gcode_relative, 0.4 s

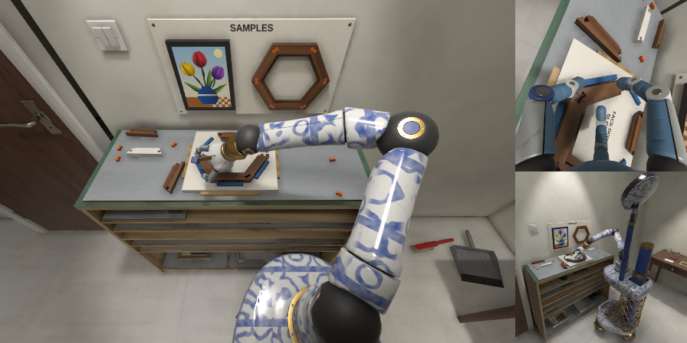R 492 320 95, 29 60 -74, 95 -11 29, 55, tips 0 -35 147, 30 17 146, -31 18 146. Base. Head 0 52. Camera 15 150 662, 62 0 -78, 0 -100 0

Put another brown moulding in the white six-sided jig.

G91 G1 X4.5 Y45.1 Z1.1 A-3.7 B-3.3 C-26.6 S54.8
